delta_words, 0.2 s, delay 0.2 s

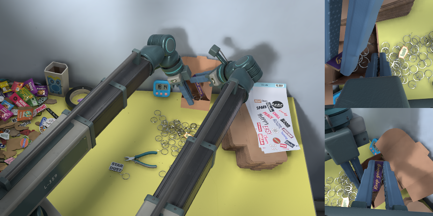R 122 1073 1126, -55 64 53, 70 0 72, 15. L 107 1136 1087, 41 91 -7, -17 -1 -99, 2. Camera 1996, 1 73 68, 100 -1 0

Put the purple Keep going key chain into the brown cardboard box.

R right 7 down 14 tipnear 3 tipright 3 open 11 L right 0 tipaway 0 open 2
